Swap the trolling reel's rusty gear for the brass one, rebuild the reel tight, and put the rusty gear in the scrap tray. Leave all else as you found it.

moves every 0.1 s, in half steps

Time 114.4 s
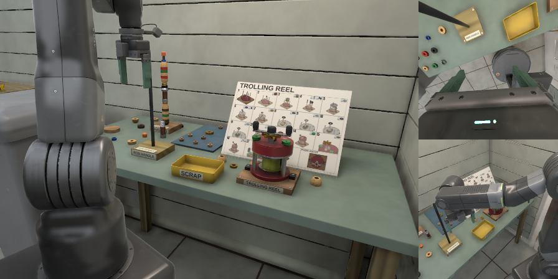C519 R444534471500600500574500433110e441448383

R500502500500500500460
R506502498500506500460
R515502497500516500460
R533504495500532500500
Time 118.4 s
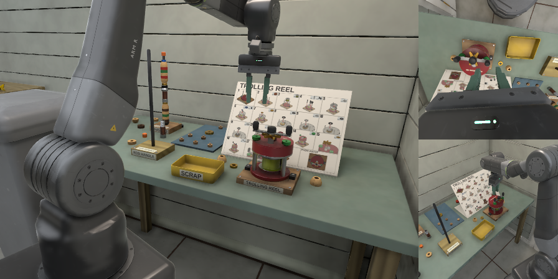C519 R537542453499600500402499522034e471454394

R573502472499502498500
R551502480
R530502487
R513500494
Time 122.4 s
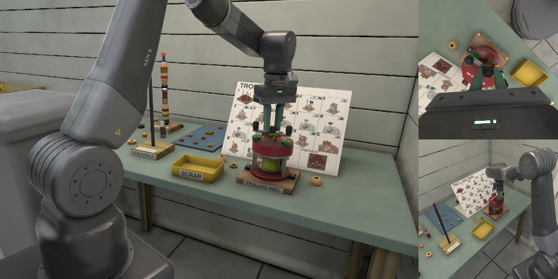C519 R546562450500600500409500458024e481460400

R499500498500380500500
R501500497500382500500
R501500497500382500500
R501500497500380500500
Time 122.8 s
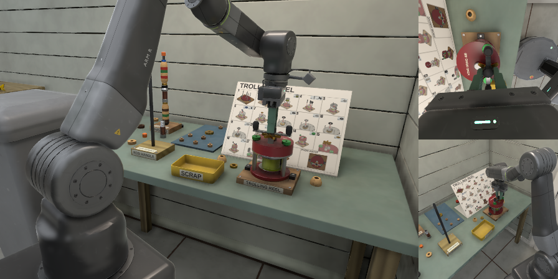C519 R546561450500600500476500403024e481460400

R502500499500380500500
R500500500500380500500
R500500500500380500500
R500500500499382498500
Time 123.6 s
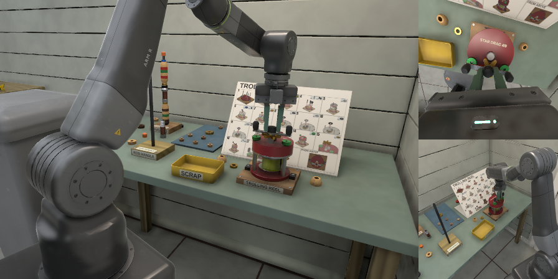C519 R546561449500600500600500498024e481460400

R500498500499380498500
R500498500500380500500
R500498500500380500500
R498498501500382500500
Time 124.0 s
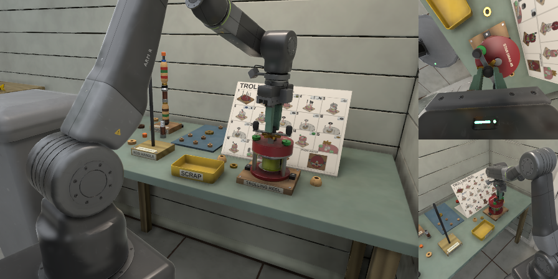C519 R546561450500600500563500577024e481460400

R498498501500382500500
R497498499500380500500
R497498499500380500500
R497498499500380500500
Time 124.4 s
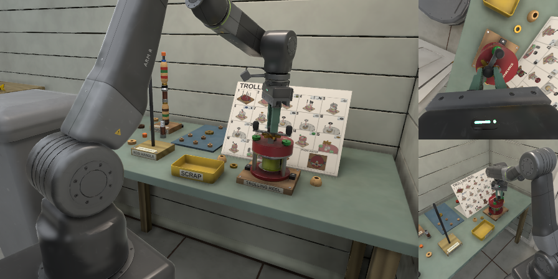C519 R546561450500600500479500598024e481460400

R497498499500390500510
R499500498500430500509
hold
R499500498
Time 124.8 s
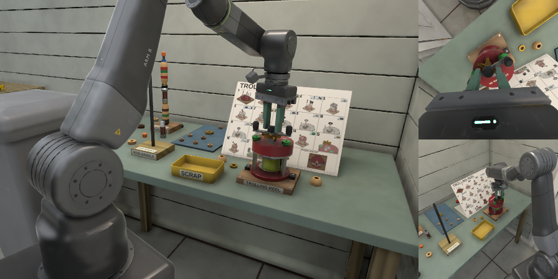C519 R546561450500600500441500581033e481460400

hold
hold
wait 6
R498504501500548500500
R498504501500598500500
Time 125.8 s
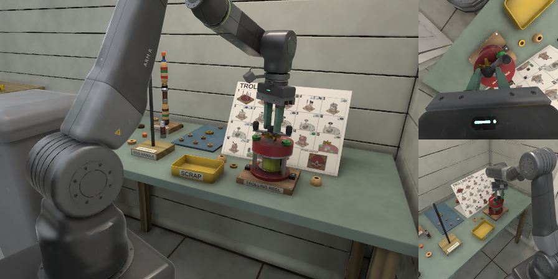C519 R546561450500600500453500588033e481460400

R499502498500618500500
R499500498500618500500
R499500498500618500500
R500502500500618500500
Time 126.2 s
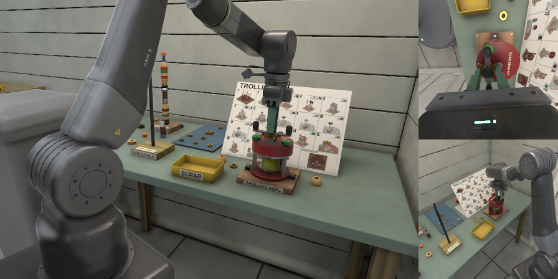C519 R546561450500600500549500587033e481460400

R500502500500620500500
R499502498500620500500
R499502498500618500500
R499502498500618500500
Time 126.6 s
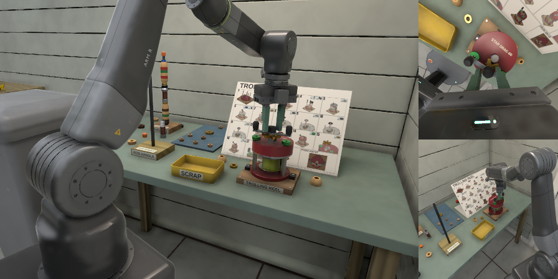C519 R546561450500600500599500517033e481460400

R500502500500618500500
R500500500500618500500
R499500498500620500500
R499502498500620500500
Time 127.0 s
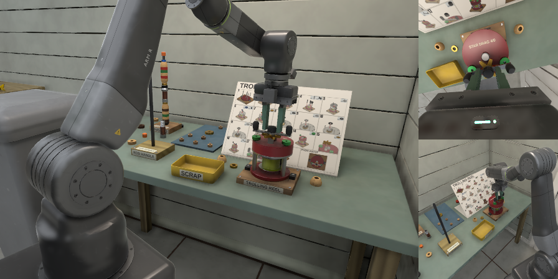C519 R546561450500600500574500433033e481460400

R499502498500618500500
R500502500500618500500
R500502500500618500500
R499502498500618500500
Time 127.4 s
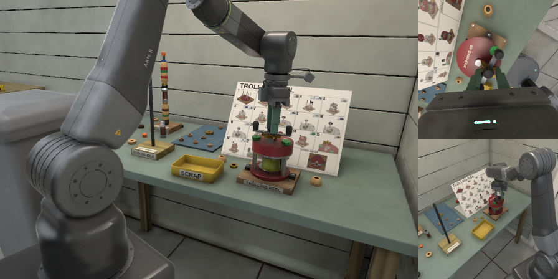C519 R546562450500600500495500400033e482460400

R499500498502620499500
R499500498502620499500
R497502499500618500500
R498502501500618500500
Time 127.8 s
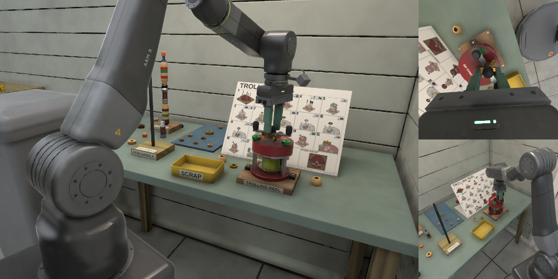C519 R546562450500600500419500441033e481460400

R500502500500618500500
R499502498500618500500
R499502498500620500500
R500502500500612500467
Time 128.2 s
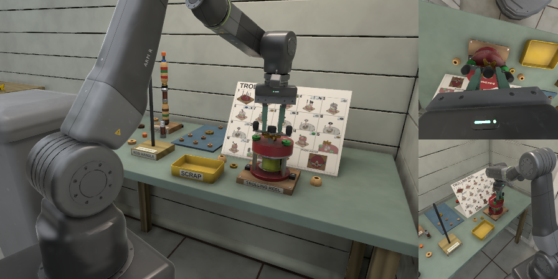C519 R546562450500600500403500526033e481460400

R500502500502572499500
R499500498502522499500
R499500498500458500500
R499502498500406500500
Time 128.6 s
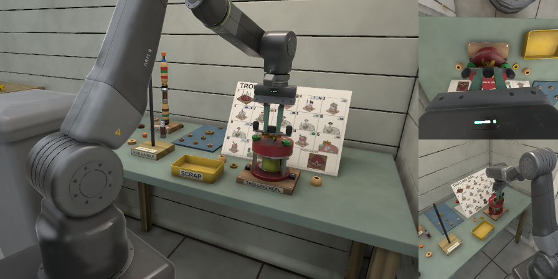C519 R546562450500600500403500524024e481460400

R499502498500384500500
R499502498500380500500
R499502498500380500500
R500502500499382498500
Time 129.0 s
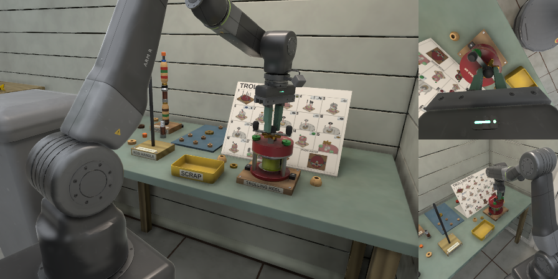C519 R546562450500600500415500448024e481460400

R500502500499382498500
R500502500500380500500
R500502500500380500500
R500502500500380500500
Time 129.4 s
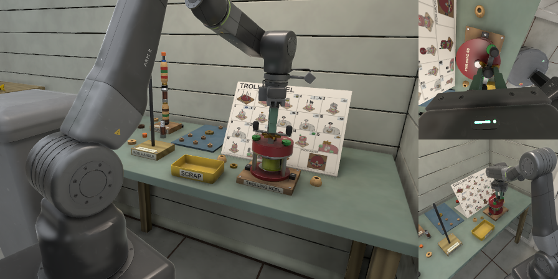C519 R546562450500600500498500400024e481460400

R500502500500380500500
R500502500500380500500
R500502500500382500500
R500502500500382500500
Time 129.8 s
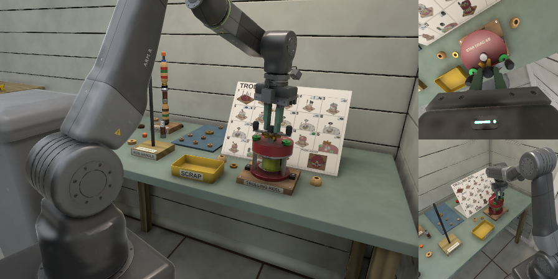C519 R546561450500600500577500436024e481460400

R500502500500380500500
R500502500500380500500
R500502500500380500500
R500502500500380500500
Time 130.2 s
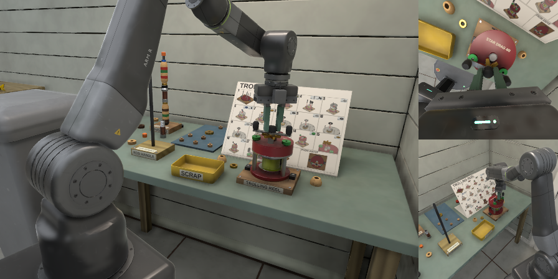C519 R546561450500600500598500521024e481460400

R500502500500380500500
R500502500500382500500
R500502500500382500500
R500502500500380500500
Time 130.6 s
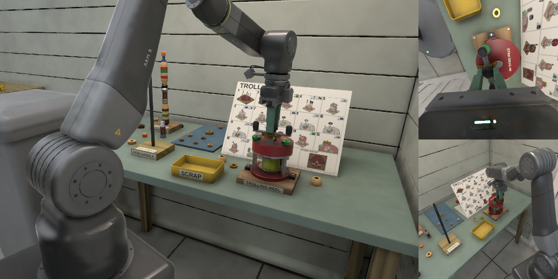C519 R546561450500600500545500589024e481460400

R500502500500380500500
R500502500500380500500
R500502500500380500500
R500502500500390500510
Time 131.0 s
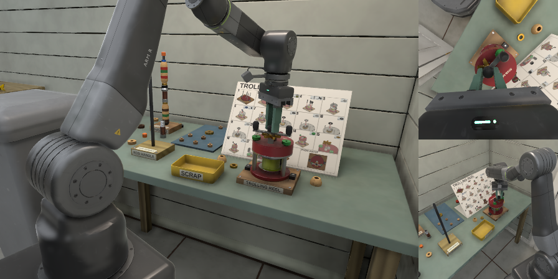C519 R546561450500600500459500591024e481460400

R499502498500432500509
R499502498500474500500
hold
hold
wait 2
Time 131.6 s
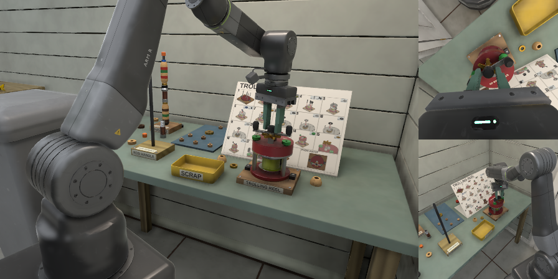C519 R546561450500600500441500580033e481460400

hold
R500500500500550500500
R500500500500600500500
R499502498500618500500
